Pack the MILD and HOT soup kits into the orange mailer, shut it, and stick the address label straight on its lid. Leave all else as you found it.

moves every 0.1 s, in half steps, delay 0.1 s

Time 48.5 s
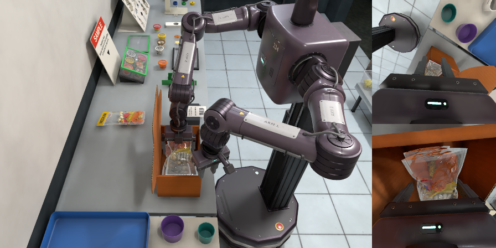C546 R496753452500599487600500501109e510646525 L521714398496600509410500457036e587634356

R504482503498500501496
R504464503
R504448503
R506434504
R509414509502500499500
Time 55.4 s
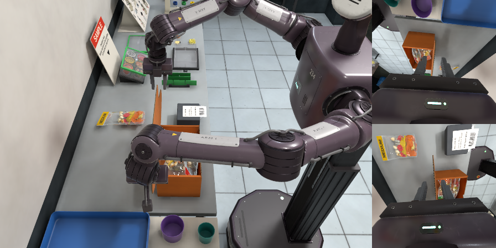C546 R476697490500600500600500500036e547614515 L476699382500588547400500500036e553627349

R509532500499500498500 L506538521503500501500
R508548503 L505554529
R505556502 L504558534
R505546502 L504548530
R504528503500500500464 L506530521498500501464e492514515
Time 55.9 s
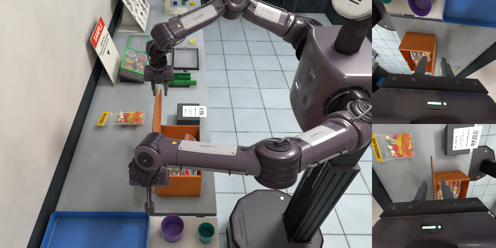C546 R477707490501600500600499500036e546619516 L476711388500588548400500500036e552634349

L505512511e493502513
L505502502
R504498500
hold
hold
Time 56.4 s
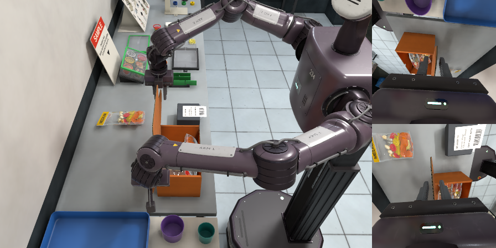C546 R477710490501600500600499500020e545621516 L476715390500588547400500500020e552635349

hold
R505500502
hold
R512500501500510500500 L513500503500490500500
R519500502501520502500e501498506 L522500505500480500500
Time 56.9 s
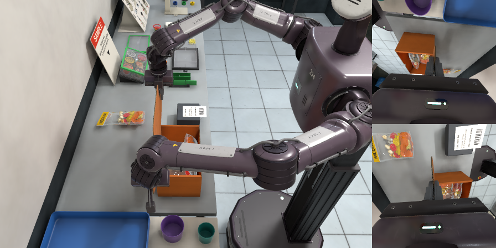C546 R476710490500600500600500500002e545621517 L476715390500588547400500500002e552635349

R524500499501530502500 L531500505501470502500
R526500498500538500500 L538500508501464502500
R528500497500540500500 L537500511503462501500
R529500495500540500500 L534500514503460501500
R528500493498540501500 L533500517503460501500
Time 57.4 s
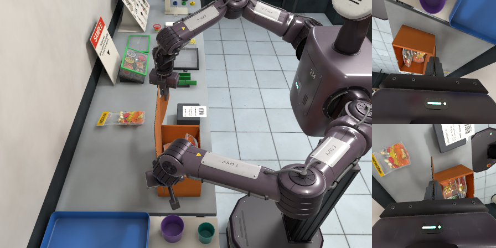C546 R482710490498600500596502471002e548621524 L484715391484588544405498470002e564639333

R525500492498542501500 L533500517503460501500
R524500490498542501500 L532500520503462501500
R523500488498540501500e498506501 L530500521503462501500
R522500487498540501500e500492496 L528500524504462503500
R521500485497540499500e498494492 L526500525503462501500
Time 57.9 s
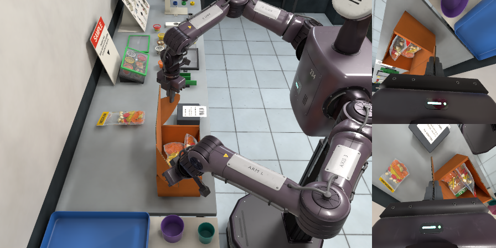C546 R488711487496600500577503436002e549622529 L492715395467587536424497436002e574643325

R519500484497540499500e496502493 L525500528503460501500
R519502484498540501500 L523502529504460503500
R518502482498540501500 L521502530504462503500
R518502482496540502500 L520502530504464504500e470500521
R520504481496540506500e499510503 L519506533504462507500e466502526
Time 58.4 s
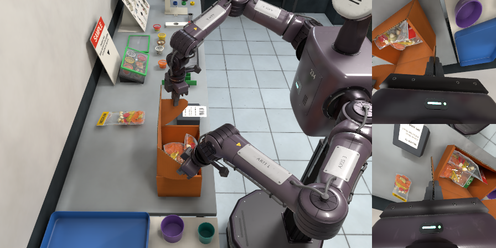C546 R492711482494600500547503412002e550622530 L498716402453586521454497411002e572644326

R520506481497540508500e496512506 L519506533504462509500
R517506480495540507500 L516508532504464509500
R517510480494538510500 L514512533505464511500
R518512482494534514500 L515514530506466517500
R521516485495528521500 L517520525505474524500
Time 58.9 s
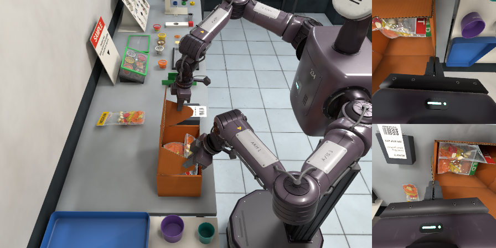C546 R496713476485599500510502401002e550626533 L502718411441581505490499400002e561647336

R526522494495516527500 L519526515505486529500
R528524497498504528500 L520530508502496530500
R526524498500500527500 L520530504501500529500e508496489
R521524498499500525500 L517528503502502526500e488456508
R517522498498498523500 L514528502501502524500e457430544
